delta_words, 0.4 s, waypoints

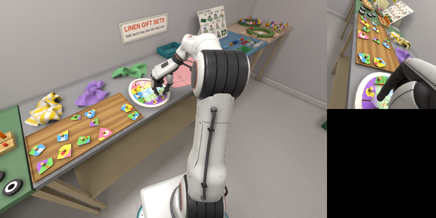R -14 516 605, -6 100 -1, -98 -6 -18, 6, tips 21 47 176, 22 87 178, 9 62 101, -14 58 89, -31 56 81. Base. Camera 583, 0 74 68, 100 0 0

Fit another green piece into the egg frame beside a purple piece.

R left 122 up 8 near 101 ccw 4 open 1t500499500i500500500m500500504r499500505l501499503 B500500500
